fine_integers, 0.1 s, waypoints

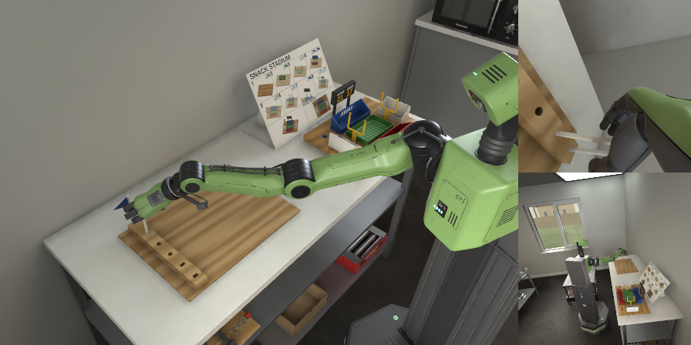R 768 -479 983, 17 -66 -73, 96 27 -1, 44, tips 15 18 125, 21 76 125, 4 76 126, -12 77 122. Base. Camera 868 488 1917, -33 -68 -65, -90 44 0
76751,-47948,98348,15020,19807,-6002,4360,1508,1765,12450,2132,7634,12540,428,7616,12567,-1245,7653,12196,0,0,0

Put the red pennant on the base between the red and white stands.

76701,-48289,98101,15028,19774,-6034,3533,1510,2340,12400,2132,7334,12490,428,7366,12517,-1244,7353,12196,71,0,-8
